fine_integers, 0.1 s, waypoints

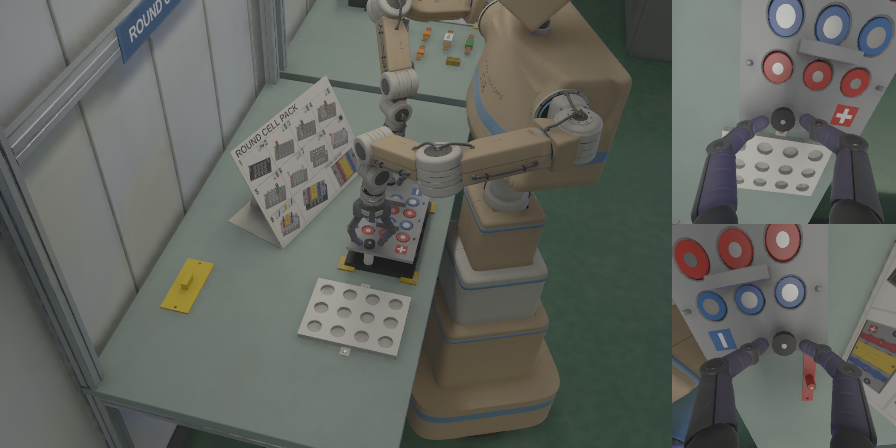R 313 -84 96, 0 0 -100, 81 -58 0, 35, tips 0 -26 146, 0 26 147. L 412 145 97, 0 0 -100, -98 19 0, 35, tips 0 26 146, 0 -26 147. Base. Camera 685 1331 1369, -11 -70 -71, -99 15 0
31283,-8406,9607,27940,14315,-54,3540,0,-2635,14590,0,2566,14660,41247,14488,9678,20000,-24206,14,3531,0,2633,14579,0,-2558,14675,0,0,0

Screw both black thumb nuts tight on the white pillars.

31333,-8423,9638,27914,14386,-82,3512,0,-2651,14589,0,2530,14651,41270,14574,9616,22225,-22153,-21,3467,0,2491,14573,0,-2508,14666,1,0,2
